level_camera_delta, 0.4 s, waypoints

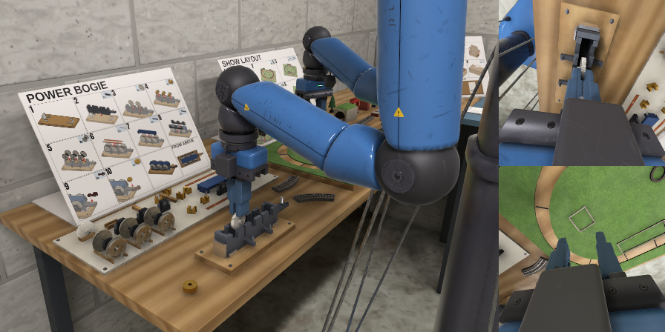R 181 343 1190, 0 100 0, 88 0 48, 40. L -18 372 715, 0 100 0, -79 0 61, 5. Base. Camera 460, 0 37 93, 100 0 0

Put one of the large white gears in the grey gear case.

R500500500 L500509500500500500495 B500500500
